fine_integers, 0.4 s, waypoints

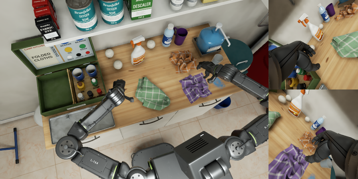R 493 -328 1101, 3 1 -100, 99 14 4, 53, tips 13 7 105, 18 72 106, 3 72 105, -11 73 102, -24 74 92. L 531 149 1088, 6 -2 -100, -92 38 -7, 35, tips 13 -17 104, 18 -65 106, 3 -64 105, -10 -65 102, -23 -67 92. Base. Camera 141 207 2077, 35 -12 -93, -29 -96 1
49308,-32848,110103,20494,23544,470,5254,1254,697,10457,1772,7207,10560,319,7216,10503,-1072,7254,10197,-2359,7419,9173,53128,14890,108809,-17259,25748,-855,3513,1280,-1669,10399,1755,-6452,10575,320,-6433,10508,-1038,-6516,10211,-2299,-6706,9192,0,0,0

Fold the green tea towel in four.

49260,-32901,110114,20496,23547,489,5284,1267,667,10457,1768,7225,10560,322,7233,10505,-1068,7272,10198,-2347,7417,9174,61325,2401,100049,-16473,26533,-242,3831,1282,-1370,10414,1755,-6497,10519,316,-6452,10533,-1042,-6497,10207,-2294,-6708,9193,2,24,1
